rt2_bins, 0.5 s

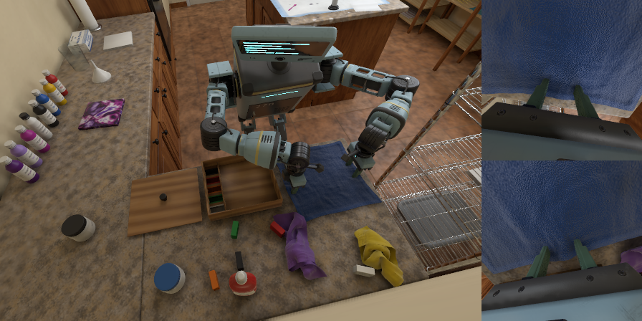R 548 -50 926, 0 0 -100, 100 -2 0, 47. L 530 220 925, 0 0 -100, -100 2 0, 49. Base. Camera 963 -300 1763, -57 7 -82, 19 98 -5

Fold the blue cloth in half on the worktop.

0 128 128 128 128 127 128 159 128 128 128 128 127 128 159 128 128 128
